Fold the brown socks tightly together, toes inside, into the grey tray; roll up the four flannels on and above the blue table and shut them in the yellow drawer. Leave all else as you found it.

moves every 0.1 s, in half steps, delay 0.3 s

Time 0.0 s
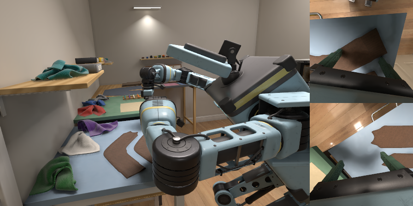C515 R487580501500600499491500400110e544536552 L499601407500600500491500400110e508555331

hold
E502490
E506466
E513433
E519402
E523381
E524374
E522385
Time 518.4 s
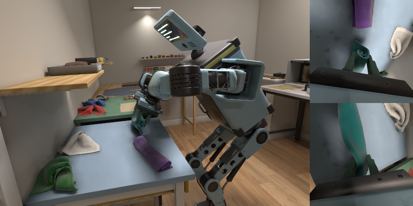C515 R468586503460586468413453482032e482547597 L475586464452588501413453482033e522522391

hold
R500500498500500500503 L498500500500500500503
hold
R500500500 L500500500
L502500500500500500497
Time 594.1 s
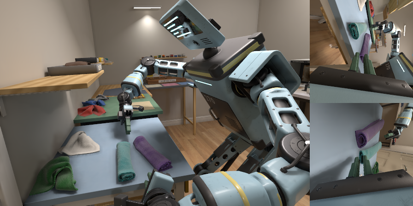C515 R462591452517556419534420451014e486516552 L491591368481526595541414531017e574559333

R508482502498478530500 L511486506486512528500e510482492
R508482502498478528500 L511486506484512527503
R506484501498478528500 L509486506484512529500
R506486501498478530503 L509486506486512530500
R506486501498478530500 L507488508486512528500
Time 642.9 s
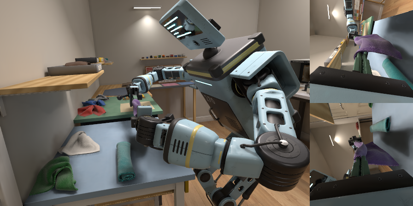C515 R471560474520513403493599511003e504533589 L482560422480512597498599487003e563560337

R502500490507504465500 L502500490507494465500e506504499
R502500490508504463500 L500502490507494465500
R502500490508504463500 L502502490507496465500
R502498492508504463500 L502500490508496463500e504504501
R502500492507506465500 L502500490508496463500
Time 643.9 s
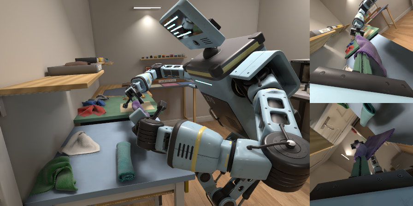C515 R472560470520513403558578522003e501528585 L483560417480512597562578503003e565559336

R504502491509504465500e494488491 L504500491507496465500e506504499
R504502491508504463500e494490491 L502502490507496465500e506508501
R502500490508506463500 L502502490507496465500
R502504490510506463500 L504504491508496463500e507502497
R502504490509506465500 L504502489508496463500e506504499
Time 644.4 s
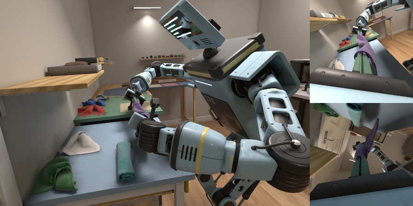C515 R473560467520514403582552524003e499524582 L484560414480512597585552511003e567560335

R502504490507504465500 L502504488508494463500
R502504488507504465500 L502504488507494465500
R502504488510506463500 L502506488507496465500e504506501
R502504488510506463500 L501506488508496463500e503510503
R501504488508506463500 L499504487508496463500e502498498
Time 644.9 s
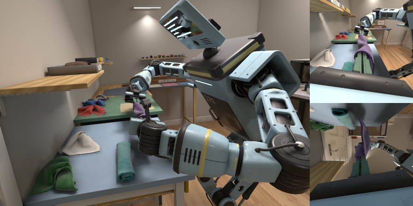C515 R473561464520514403595520523003e497521579 L484561412480512597596520517003e569560334

R499504487509504465500 L499504487507496465500e502496498
R499506487509506465500 L499506485506496462500e504504501
R497506485511508466500e493496486 L499506485506494462500e502504500
R495508483511508466500e493498486 L497506485507494465500e503494497
R495506483511508466500 L495504483507496465500e500498500
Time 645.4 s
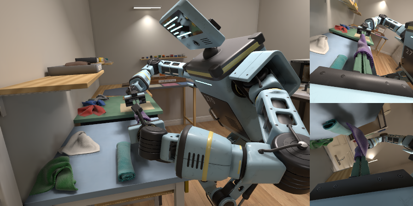C515 R474562461520516403597482517003e495517574 L485562408480512597596482522003e570560334

R495508483511508466500 L494508480506496464500e497508503
R492508480511508466500 L492510480506494464500
R492510480511508466500e488502477 L492508480507494465500
R492508480511508466500e489498475 L490508478508494463500
R490512478511508466500e488492469 L490512478508496463500
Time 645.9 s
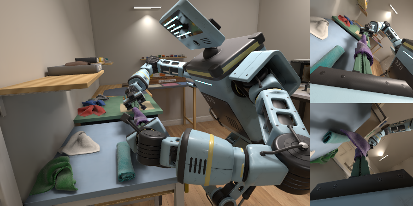C515 R473564456519520404588453507003e493516570 L484564404480513597584452524003e570561334

R491512476513508466500e488500471 L490514478506496464500
R491512476513508466500e488504471 L491514476506496464500
R489514475513508466500 L491514474506494464500
R488520471515510466500 L488518471506494464500
R484524468519512469500e489492457 L485524466505494466500
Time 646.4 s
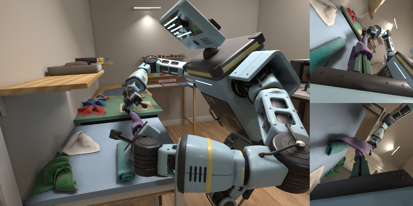C515 R470567450519524405568427495003e490515563 L481567398480514597562425523003e569559334

R483530466522512472500e488498452 L483530466503494468500
R481534463522512472500e489496447 L481532463503494468500
R485530466518510475500e491496447 L484528468502496472500
R489524475514508483500e493500458 L487524475503498478500
R493512486508504491500e497500477 L493512486501498488500
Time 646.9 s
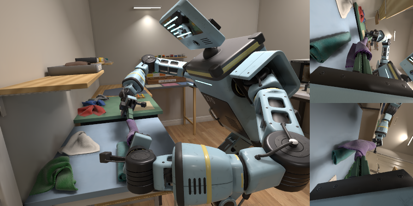C515 R467573442519534408543413477003e487513552 L478573389480516597533408522003e566558335

R497504497503502497500e498500489
hold
L500500500
hold
hold
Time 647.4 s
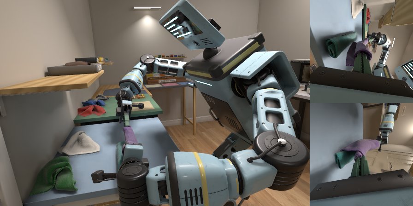C515 R464578436518541411529411465003e485513542 L475578384480518596517404521003e562559337

hold
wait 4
R503504503503502495500 L502504500501500496500
R507510506507506487500 L506508501502498492500
R510514508508510479500 L511514504502498490500
R512516509511512476500 L515518505500498490500
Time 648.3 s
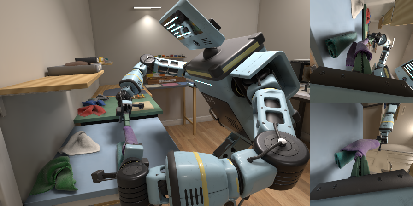C515 R464578437518541411528411465003e485513543 L475578384480518596517404521003e562559337

R512518511511512478500 L515518507500498490500
R514518509512510482500 L515518507500498492500
R514520509512510484500 L516518510499498494500
R517518508512508484500 L514518509499498494500
R517518508510508484500 L515518507499500496500
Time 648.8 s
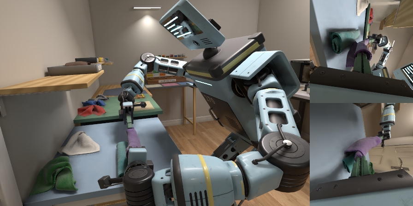C515 R467582439518545413508411456003e486511542 L478582385480519596508403521003e565560336

R515518507509510486500 L515520505497500495500
R515520505509510488500 L516520503
R516520503509508488500 L516520503497500497500
R516520503509508488500 L516520503497500497500
R516520503509508488500 L516520503497500497500
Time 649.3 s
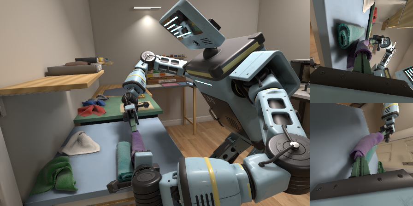C515 R471587441517551416492415447003e486508541 L482587387480521596504403522003e569560335

R516520503508506491500 L516518503498500498500
R518520504507504495500 L516518503499498496500
R518518504507502495500 L518518504
R516516503507502497500 L518516504500500498500
R514512503504502499500 L514514501
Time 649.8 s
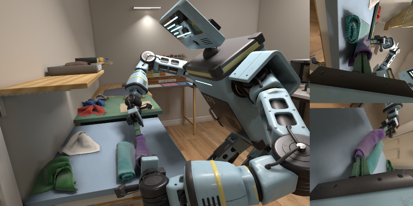C515 R476593442517556419480421442003e486508539 L487593388480524595502403525003e572560334

R510510502502502498500 L510510502
R506506501502500498500
hold
hold
hold
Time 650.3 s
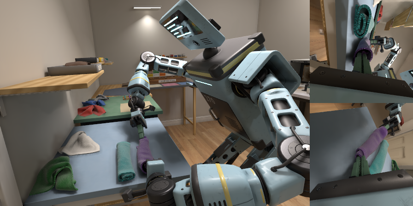C515 R479597443517559421478424439003e486509539 L490596389480524595500403524003e575561333

hold
hold
L500500500500500500510
L500500498500500500506
hold
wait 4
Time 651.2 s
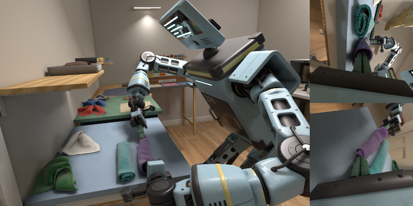C515 R479597443517559421478424439003e486509539 L490596389480524595501403524004e575561333

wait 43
L500500500500500500504
hold
hold
hold
L500500500500500500504
L500500498
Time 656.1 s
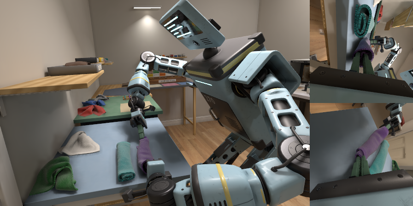C515 R479597443517559421478424439003e486509539 L490596389480524595500403524011e575561333

L501500496
L502500488
L504498482
L504498480
L504496480
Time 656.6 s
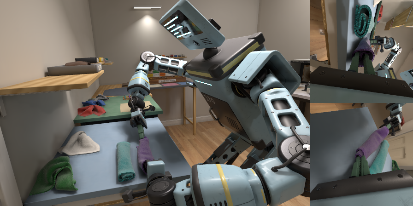C515 R479597443517559421478424439003e486509539 L491596388481524595500403524015e575561333

L504496480
L504496480
L504496480
L504494480
L504494480
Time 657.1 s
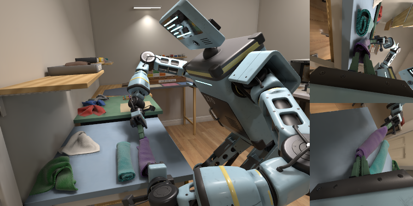C515 R479597443517559421478424439003e486509539 L492595383480524595500403524015e576560333

L504496482
L503496486
L502496490
L501498494
hold
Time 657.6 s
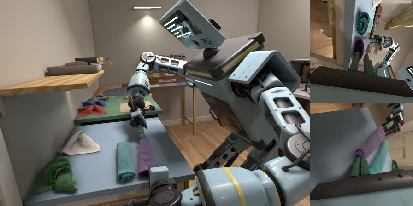C515 R479597443517559421478424439003e486509539 L493594378480524595500403524015e577559332

hold
hold
R500500500500500500509
hold
R500500500500500500510
R500500500500500500504
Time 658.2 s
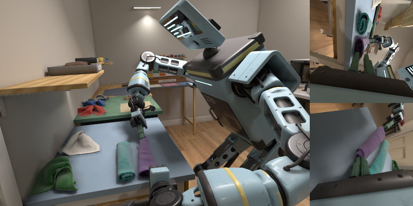C515 R479597443517559421478424439003e486509539 L493594376480524595500403524015e578558332

R500500500500500500496
hold
R500498502500500500504
hold
R499498504
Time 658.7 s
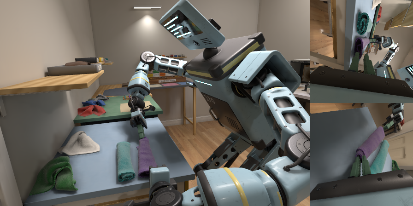C515 R479597443517559421478424439010e486509539 L493594377480524595500403524015e578558332

R498496508
R498494512
R497490516
R496488518
R497488516
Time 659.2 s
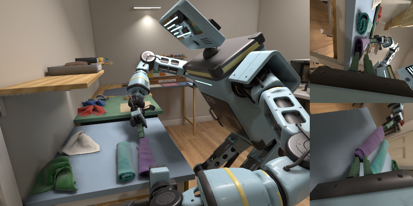C515 R479596444517559421478424439012e486508540 L493594377480524595500403524015e577558332

R497490514
R498492512
R498494508
hold
hold
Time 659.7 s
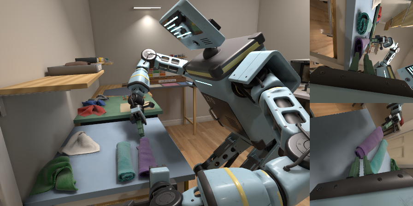C515 R478593448517559421478424439012e488504543 L493594377480524595500403524015e577558332

hold
R500496502499496506503 L500496500497502505500
R499492504499490514500 L500492500493506513500
R498484508497484522500 L500486500492508521500e501486496
R498482510497480526500 L500482500488510526503
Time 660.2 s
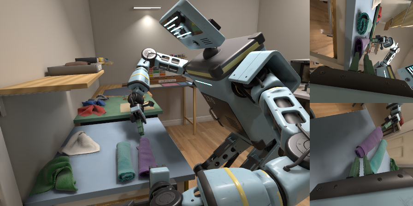C515 R478592449517559421478424439012e488504543 L493594377481524595501403525015e577558332

R498480512496478528500 L500480500486512530500
R499482514496476530500 L500480500486514530500
R499482512496476530503 L500482500487512530500
R498482512496478530500 L500484502487512530500
R498482512496478528500 L500484502488512530500
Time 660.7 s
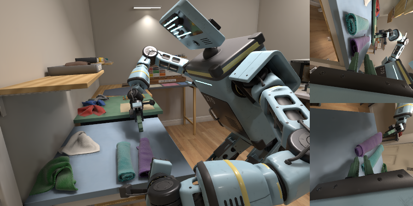C515 R478588452517560422507420440015e489501546 L493589377483530594525409533018e577556331

R499482514496478528500 L500484502486512530500
R499484514496476530500e507496524 L500484502486512530500
R499486514496476530500e505504526 L498484502488512530503
R497486514496478530503e506504528 L498486502487512530500
R497486514496478528500e506506530 L498488502486512528500
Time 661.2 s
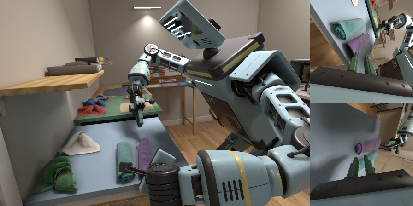C515 R477582456517562423544426450018e492497551 L493584377484538591556427540018e578553330

R499488514498478528500e506510532 L498488502486512528500
R499490514496478528500e506510530 L497490503488512530500
R499492516496476528500e506512530 L497494503487512530500
R499490516498476530500e506514530 L497492503486514528500
R499492516498476528500e504516528 L497492505486518528500
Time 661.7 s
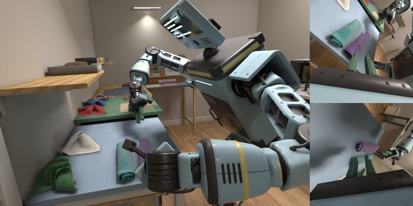C515 R476579459516564424572440465021e493500559 L492581378483545588578451540021e579552330

R499494516499474526503e504518528 L496494507486520526503
R498494518499474526500e503522523 L496494511486520526500
R498492518500474527500e505518524 L495494513486522526500
R498492518500474527500e505518524 L492494517486522526500
R498494518499474526500e506516522 L492494519486522526500
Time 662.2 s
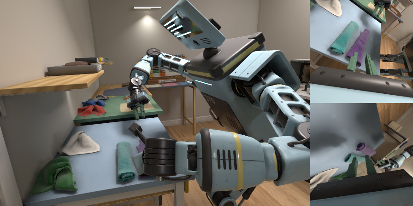C515 R476577464517566427591462486024e495504567 L491579379485551584593478530024e577552330

R500494518499474526500e506514520 L490494520486520526500
R500494518500474527500e507518524 L490496520486520526500
R498494518500474527500 L487496522486522526500
R498496520499474524503 L487496524484522525503
R500496518499474526500 L486496526484520525500
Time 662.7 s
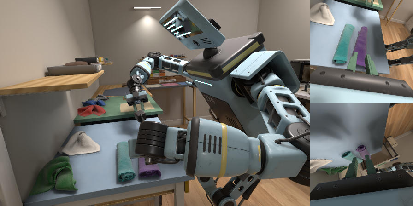C515 R476575468517570430598484508024e496508572 L489578384488558580599503513024e573552331

R500496520500474527500 L486496526486520526500
R498494518500474527500 L486496528486522526500
R498496520499474526500 L484498525486522526500
R498498520499474526500 L484500525486522526500
R498500520501474525500 L484500525486520526500
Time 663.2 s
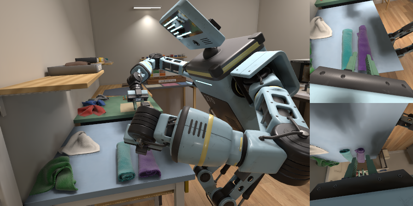C515 R476574474516574434594509532027e498510577 L486577391488566574596527491027e567553333

R500498518501474525500 L487500524487522524500
R500498518499472524500 L487502524487524522500
R500500520499472522500 L486504526486528519500
R497502522502470521500 L486504526486530517500
R498500520502470521500 L486506526486530516500e464494517
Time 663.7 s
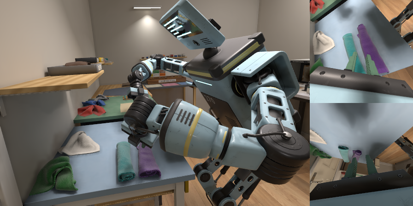C515 R475573479513577438576532556027e501512582 L481577398487573568581547464027e559555337

R500500520502472519500 L485506523486526516500
R501500515501482513500 L491504514492516510500
hold
hold
R500500498 L500500498500500500500
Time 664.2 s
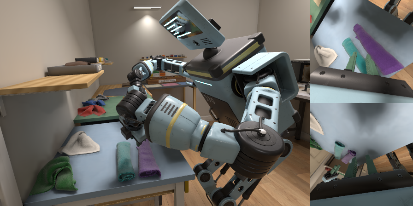C515 R475573485515580442554543572027e502514584 L478578404492579561562552441027e551554340

hold
hold
R498500510500488508503 L493502513494512507500
R498500520501474516500 L486506526489526514500
R497500524502470521500 L483508531486530517500
R497500524502470521500 L484510527484530517503
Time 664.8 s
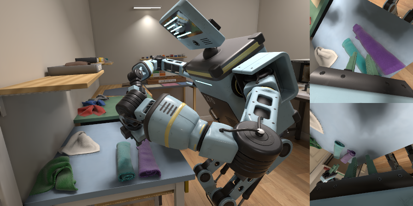C515 R475573485514580442553543573027e503514584 L478578404492579561561552440027e550554341

R498498520502470521500 L482510527484530517500
R498500520502470521500e507500508 L482510527486530517500
R497502522502468521500e508498510 L482510527486530517500
R499500522502470521500e508502510 L480508526486530517500
R497500522502470521500e510504512 L480508526486530517500
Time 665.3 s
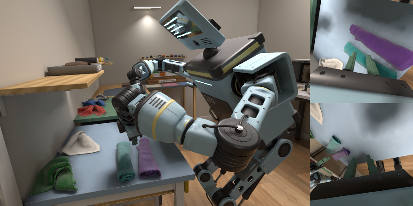C515 R474573490514583447524549584030e504515587 L473580412495585552535550421030e541554347

R498502520502470521500e508504510 L481512524486530517500
R498500520502470521500e510500510 L481510523486530517500
R498500520502470521500 L479506520486530517500
R498500518500470518500 L481508521487530514500
R499500516501472515500 L481506521487530514500
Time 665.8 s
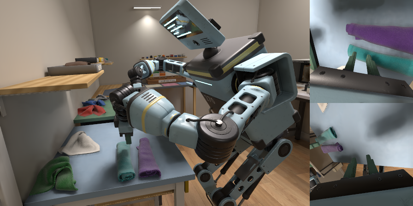C515 R474573496512587452489549586030e506516589 L468583419495590542502543410030e534553354

R501502516501474513500 L483508521487532512500
R501502516499476512500 L484506519487532512500
R501500516499474512500 L485506521485532511500
R501500516499474512500 L485508521485532511500
R499502516499474512500 L485508521487534512500
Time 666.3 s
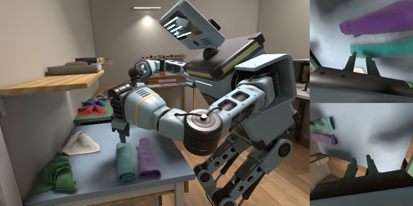C515 R473573501510589456458544579030e508517592 L463585424493594533470529409030e527552361

R499502514501476513500 L484506519487534512500
R499500514501476513500 L484506519487532512500e483484523
R501500515499474512500 L484506519487532512500
R501502515500474510500 L484506519487532512500
R499502514502474511500 L482506517487532512500
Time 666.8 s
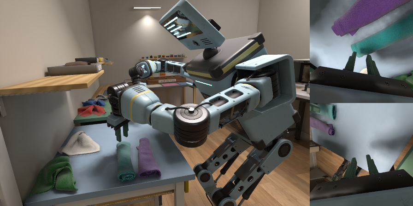C515 R473573506510590458433537564030e511519594 L458587430491597522437512423030e521548370

R499502514501476513500e507496506 L480506516487532512500
R499502514499476512500 L479506514487532512500
R499502514499474512500 L479506514485532511500
R499502514501474513500 L477508512485534511500
R499502514501474513500 L474506509487534512500
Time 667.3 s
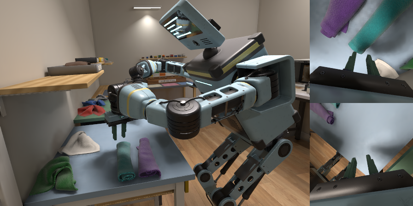C515 R473574510509591461416528546030e512519596 L453589435486598514416496445030e517546376

R499502514499474512500 L472506506488530510500
R499502514499474512500 L469506504491524506500
R499502516499470512500 L466508505496518501500
R497502516497468514500 L462510504499508496500
R497504514497468514500 L458508505502502490500
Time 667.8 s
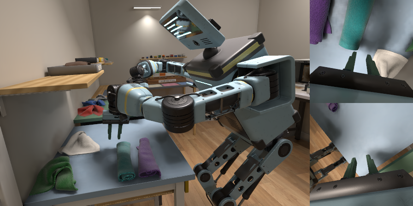C515 R473574514508592463404518523030e514521597 L446591438480598507405482474030e514544383

R498504512498468512500 L456508505502500490500
R498504512498472510500 L458508503502500490500
R498502510498476510500 L463506502502500492500
R498502508498482508500 L471504502501500496500
R499502506499488504500e503496503 L479504502501498496500
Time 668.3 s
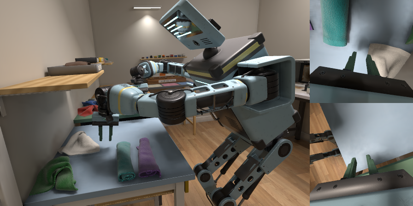C515 R472575517508593463400507496030e516522599 L436593439486599508403488480030e511542395

R499502504500492502500 L486504499
R500500502500496502500
hold
hold
hold
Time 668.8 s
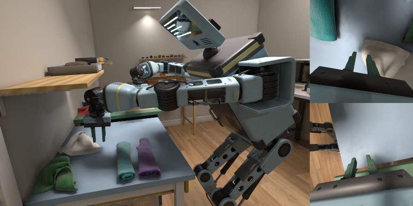C515 R472576519508593463402501481030e517522600 L429594440491599509402493480030e509537416

hold
L496504499503502503500
L493508496509502506500
L491514494514502509500
L491518496518502510500
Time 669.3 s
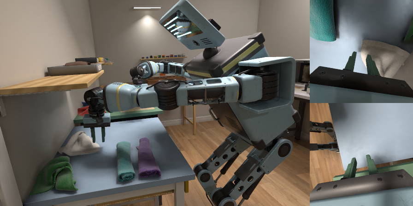C515 R472576519508593463402500480030e517522600 L429594439491599509402493480030e509537416

L494520499513502507500
L496520501505500503500
L498518502
L498514500
hold
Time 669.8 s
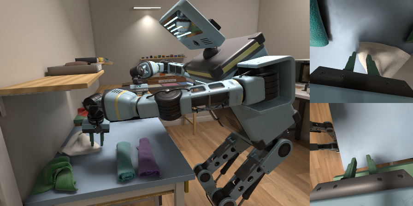C515 R472576519508593463402500480030e517522600 L427599438484597521403488480030e510543405

hold
L500500500
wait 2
L500502500
L500504502
L500504502
L500506502
L500504502
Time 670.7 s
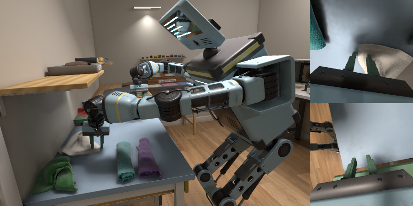C515 R472576519508593463402500480030e517522600 L427601438484596521403488480030e510544406

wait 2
L500504502500500500494
hold
L498504502500500502490
L496502499502500502496
L496502499502500500497
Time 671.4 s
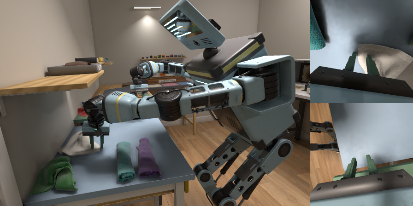C515 R472576519508593463402500480030e517522600 L427601438484597521403489480028e510544407

L496504499
L496504499500500500495
L496502499
L496502499500500500497
L496502499
